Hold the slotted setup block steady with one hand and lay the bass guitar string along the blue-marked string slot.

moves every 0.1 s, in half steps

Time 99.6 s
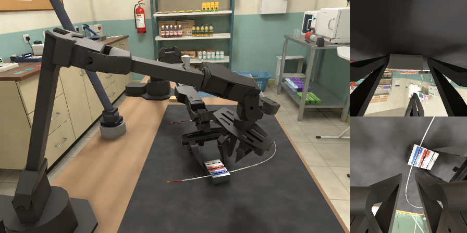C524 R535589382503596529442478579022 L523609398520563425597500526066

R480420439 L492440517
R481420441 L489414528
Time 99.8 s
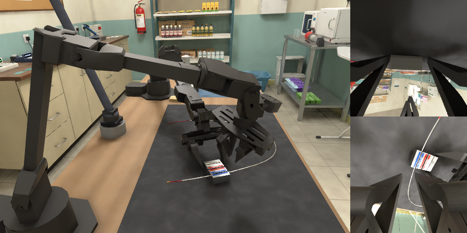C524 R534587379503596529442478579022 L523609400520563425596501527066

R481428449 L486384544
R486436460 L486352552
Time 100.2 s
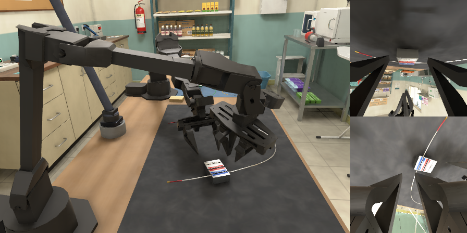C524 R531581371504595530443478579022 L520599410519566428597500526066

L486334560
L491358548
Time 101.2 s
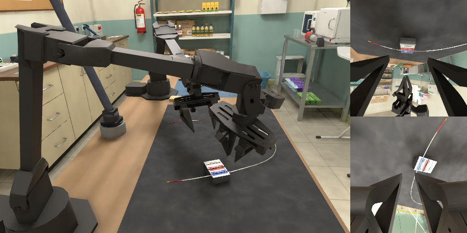C524 R531581371503595530443478579022 L518587418520565427597500526066

hold
hold
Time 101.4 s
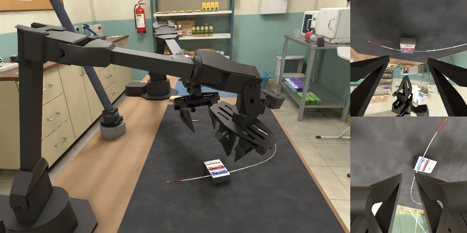C524 R531581371503595530443478579022 L518587418520565427597500526066

hold
hold
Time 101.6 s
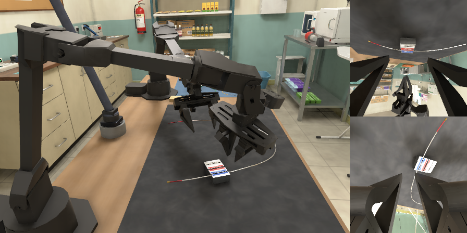C524 R531581371503595530443478579022 L518587418520565427597500526066

done
